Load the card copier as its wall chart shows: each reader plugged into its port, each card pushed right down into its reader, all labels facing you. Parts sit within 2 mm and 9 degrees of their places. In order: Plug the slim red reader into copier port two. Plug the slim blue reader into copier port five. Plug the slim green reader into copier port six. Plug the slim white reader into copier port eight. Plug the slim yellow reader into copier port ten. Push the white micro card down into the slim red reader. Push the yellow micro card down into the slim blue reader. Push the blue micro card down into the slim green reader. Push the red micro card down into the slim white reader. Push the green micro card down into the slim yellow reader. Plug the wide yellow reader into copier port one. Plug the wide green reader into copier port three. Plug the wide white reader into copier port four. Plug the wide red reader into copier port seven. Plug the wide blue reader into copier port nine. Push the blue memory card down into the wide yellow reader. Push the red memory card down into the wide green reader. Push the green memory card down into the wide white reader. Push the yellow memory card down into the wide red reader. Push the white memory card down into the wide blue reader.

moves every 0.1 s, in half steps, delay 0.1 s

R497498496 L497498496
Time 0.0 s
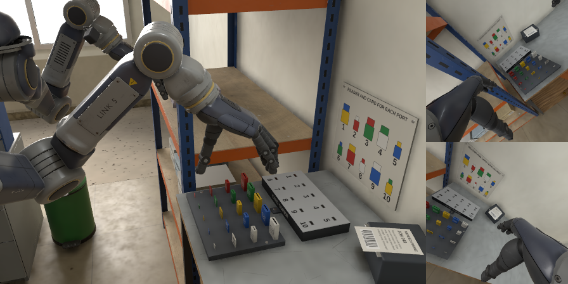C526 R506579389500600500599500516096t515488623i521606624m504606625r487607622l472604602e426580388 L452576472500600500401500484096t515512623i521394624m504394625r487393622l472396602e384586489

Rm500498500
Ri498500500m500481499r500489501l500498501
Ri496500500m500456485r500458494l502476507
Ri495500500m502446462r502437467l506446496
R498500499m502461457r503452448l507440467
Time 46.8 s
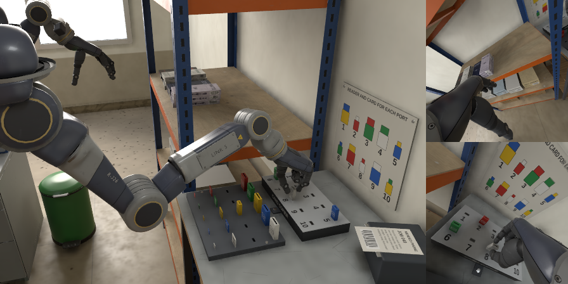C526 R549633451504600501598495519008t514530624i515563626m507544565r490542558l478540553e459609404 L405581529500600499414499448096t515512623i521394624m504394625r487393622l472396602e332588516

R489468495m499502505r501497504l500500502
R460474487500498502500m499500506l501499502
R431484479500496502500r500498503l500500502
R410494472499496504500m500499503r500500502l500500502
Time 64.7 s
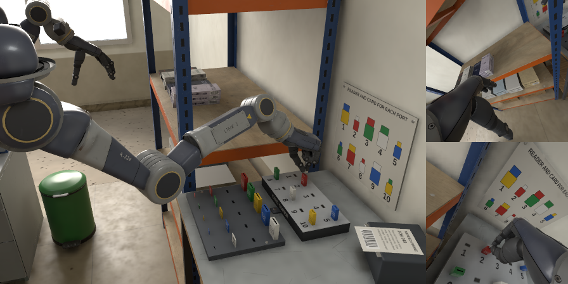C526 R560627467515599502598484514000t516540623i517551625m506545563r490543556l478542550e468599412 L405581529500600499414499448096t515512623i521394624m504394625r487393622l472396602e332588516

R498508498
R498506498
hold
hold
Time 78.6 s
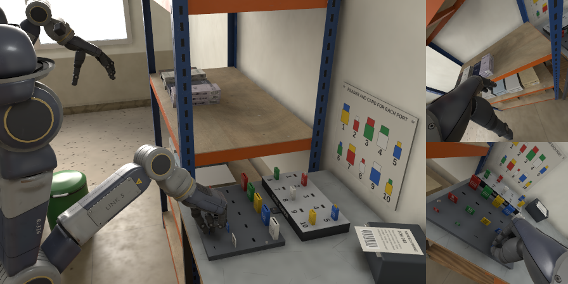C526 R494642423500600500597500525000t515539624i516553626m506543574r490540566l479539560e415622367 L405581529500600499414499448096t515512623i521394624m504394625r487393622l472396602e332588516

Rt501503499i501495499
Rt501508497i502491497m500500497r500500497l500500498
Rt501510496i502488495
Rm500500497r500500497l501500497
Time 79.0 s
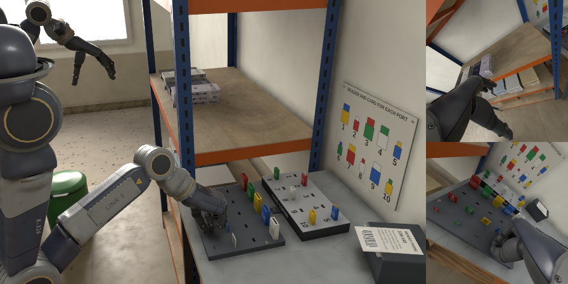C526 R494642423500600500597500525000t515540624i517552626m506544573r490540565l479539559e415622367 L405581529500600499414499448096t515512623i521394624m504394625r487393622l472396602e332588516

R498498498t501510497i502489496m500500497r500500497
R498490498m500500497l501501498
R502480500m500500497r500500497l500500498
R507472506
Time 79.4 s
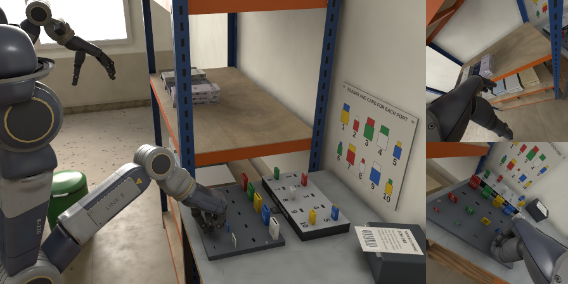C526 R494641423500600500597500525000t515541624i518552626m506544568r490540561l479540555e416622368 L405581529500600499414499448096t515512623i521394624m504394625r487393622l472396602e332588516

R518470518m500500497r500501497l500500498
R535468538500502498500
R549470556500504498500m500500497r500501498l500501498
R559472566500504498500
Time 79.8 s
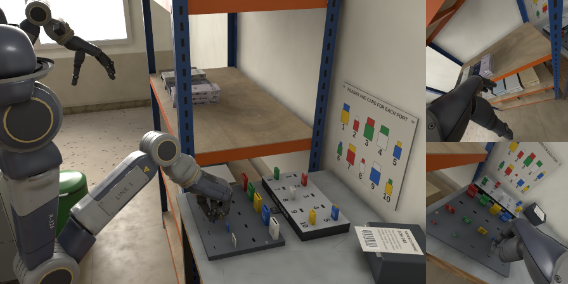C526 R498635428501600500597499525000t515540624i518551626m506544565r490541558l479540553e423623375 L405581529500600500414499448096t515512623i521394624m504394625r487393622l472396602e332588516

R563472569501504496500
R563472569501506496500m500501499r500501499l500501499
R563474569503506497500
R564476572503504497500e552470569
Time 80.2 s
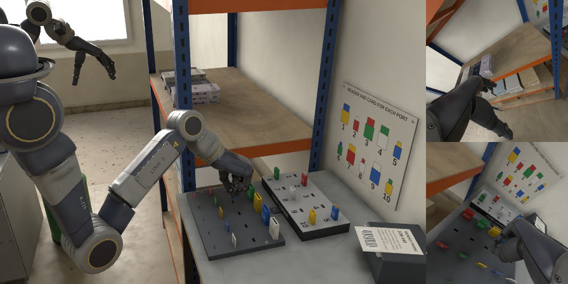C526 R512629443502600500598498521000t515540624i518551626m506544563r490541557l478541552e439620390 L405581529500600500414499448096t515512623i521394624m504394625r487393622l472396602e332588516

R564478572501504496500t502510496r500501499l500501499
R564480572501504496500
R565482570503504495500
R564484572503506495500
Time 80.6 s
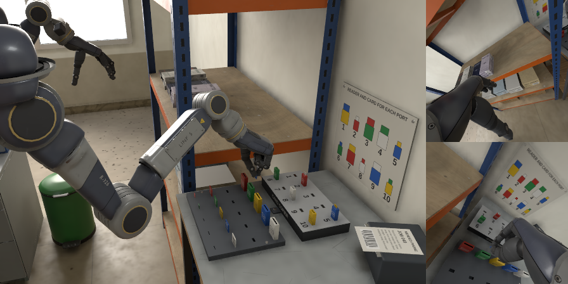C526 R527624460504600500598496518000t516541624i518551626m506545563r490542556l478542551e452612405 L405581529500600499414499448096t515512623i521394624m504394625r487393622l472396602e332588516

R558494564
R546506549501502496500
R530514531
R512520513
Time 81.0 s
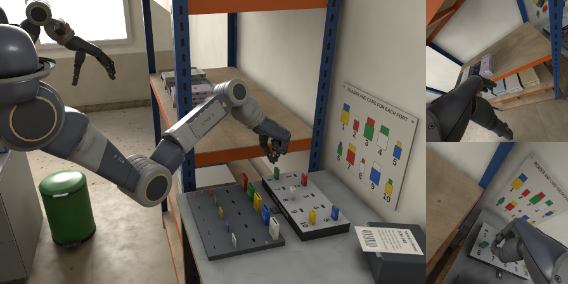C526 R540623474506600500599494515000t516541624i518551626m506545563r490542556l478542551e461602415 L405581529500600499414499448096t515512623i521394624m504394625r487393622l472396602e332588516

R502520500
R500512498
R500504498
hold
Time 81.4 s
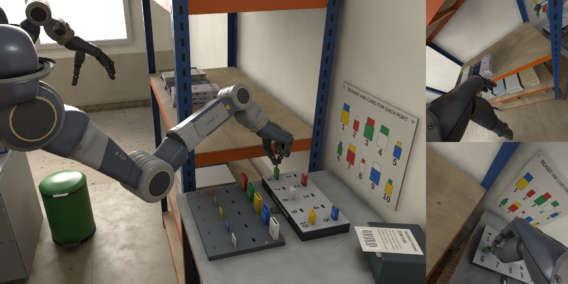C526 R542627476507600501599493515000t516541624i518551626m506545563r490542556l478542551e461601416 L405581529500600499414499448096t515512623i521394624m504394625r487393622l472396602e332588516

hold
R499500496
hold
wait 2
R497500495502498492500
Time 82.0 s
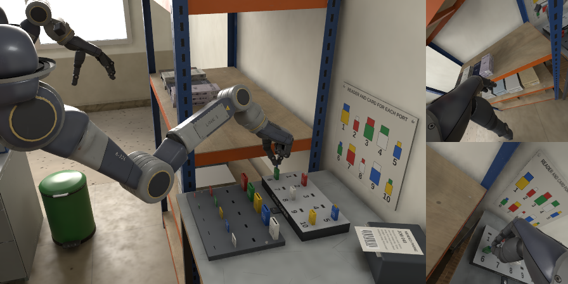C526 R542627476507600501599493515000t516541624i518551626m506545563r490542556l478542551e461601416 L405581529500600499414499448096t515512623i521394624m504394625r487393622l472396602e332588516

R497500495501496486500t503510497
R497502495
hold
R500504498
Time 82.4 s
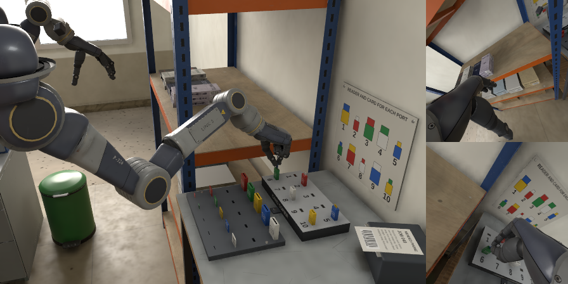C526 R542627476513599502598486516000t516540624i518551626m506545563r490542556l478542551e459604413 L405581529500600499414499448096t515512623i521394624m504394625r487393622l472396602e332588516

R500508498
R499506496
R499506496
hold
